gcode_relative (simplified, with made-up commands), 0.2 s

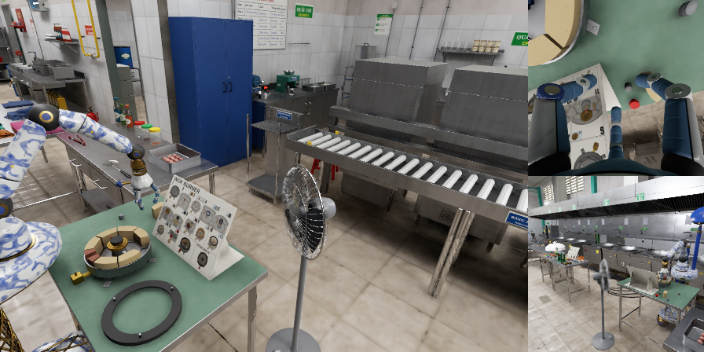R 529 -162 153, 2 0 -100, 91 41 2, 63, tips 0 -39 146, 35 20 146, -34 20 147. Base. Camera -287 -1165 880, 81 40 -44, 45 -89 3

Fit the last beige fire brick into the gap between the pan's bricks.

G91 G1 X49.4 Y19.1 Z0.0 A-0.3 B0.9 C1.9 S63.7
